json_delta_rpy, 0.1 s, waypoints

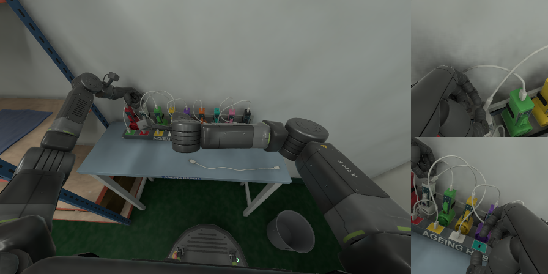R 452 151 187, 22 37 -90, 97 0 24, 12, tips 18 27 107, 18 66 107, 6 43 74, -10 40 66, -21 39 60. L 642 357 161, 0 -47 -88, -100 -1 0, 0, tips 18 -37 106, 18 -57 108, 6 -44 75, -10 -40 66, -21 -39 60. Base. Camera 92 7 580, 65 4 -76, 5 -100 0

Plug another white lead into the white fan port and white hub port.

{"right": {"position": {"x": -0.3, "y": 0.0, "z": 0.1}, "grip": 0.12, "thumb": {"thumb_x": 0.0, "thumb_y": 0.2, "thumb_z": 0.0}, "index": {"index_x": -0.1, "index_y": -0.3, "index_z": 0.9}, "middle": {"middle_x": -0.1, "middle_y": 0.1, "middle_z": -0.9}, "little": {"little_x": 0.3, "little_y": 0.0, "little_z": 0.1}}, "left": {"position": {"x": 0.3, "y": 0.0, "z": -9.0}, "rotation": {"roll": -0.1, "pitch": 0.0, "yaw": 0.0}, "thumb": {"thumb_x": -0.3, "thumb_y": 0.1, "thumb_z": 0.3}, "index": {"index_x": -0.2, "index_y": -0.2, "index_z": 0.1}, "middle": {"middle_x": -0.1, "middle_y": 0.0, "middle_z": 0.1}, "ring": {"ring_x": -0.1, "ring_y": -0.6, "ring_z": -0.6}, "little": {"little_x": 0.2, "little_y": 0.0, "little_z": 0.2}}, "base": {"forward": -0.1, "left": 0.9, "turn_left": 0.0}}
